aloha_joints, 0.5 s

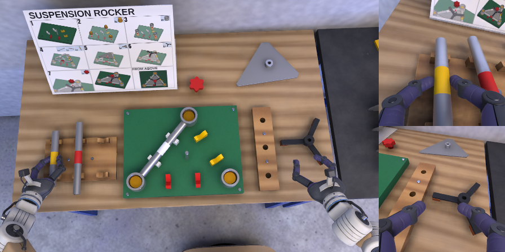R joints 18 24 -31 117 -16 -69 138, 503 -176 123, 79 15 -59, 19 -98 0, 45, tips 0 -31 146, 0 30 146. L joints 47 47 -31 20 -40 21 137, 561 584 34, 82 -15 -55, 0 -97 26, 19, tips 0 18 147, 0 -18 147. Torso joints 572. Base. Camera 321 171 1159, 28 -1 -96, -5 -100 0
[0.813, 0.825, -0.544, 0.347, -0.706, 0.358, 2.389, 0.15, 0.000, 0.018, 0.147, 0.000, -0.018, 0.147, 0.322, 0.423, -0.547, 2.042, -0.287, -1.198, 2.403, 0.35, 0.000, -0.031, 0.146, 0.000, 0.030, 0.146, 0.572, 0.000, 0.000, 0.000]

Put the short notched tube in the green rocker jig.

[0.761, 0.827, -0.264, 0.411, -0.824, 0.178, 2.240, 0.01, 0.000, 0.002, 0.140, 0.000, 0.003, 0.138, 0.323, 0.430, -0.558, 2.041, -0.272, -1.193, 2.401, 0.36, 0.000, -0.031, 0.146, 0.000, 0.030, 0.146, 0.573, 0.000, 0.000, 0.000]
